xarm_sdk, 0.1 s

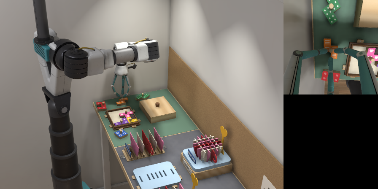R 463 127 59, -1 0 -100, -69 -73 0, 23, tips 0 -18 199, 15 9 199, -16 9 199. Base. Camera -688 -1647 1375, 50 69 -53, 81 -59 0
arm.set_servo_cartesian([462.5, 126.7, 59.1, 180.0, 0.4, -43.5])
arm.set_gripper_position(112)
arm.move_thumb(0.0, -18.0, 199.2)
arm.move_index(15.5, 9.2, 199.3)
arm.move_middle(-15.6, 8.8, 199.2)
base.move(0.0, 0.0, 0.0)

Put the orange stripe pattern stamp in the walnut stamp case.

arm.set_servo_cartesian([462.6, 126.3, 54.5, 180.1, 0.4, -43.5])
arm.set_gripper_position(113)
arm.move_thumb(0.0, -18.1, 199.2)
arm.move_index(14.8, 8.7, 199.2)
arm.move_middle(-15.7, 8.8, 199.1)
base.move(0.0, 0.1, 0.0)
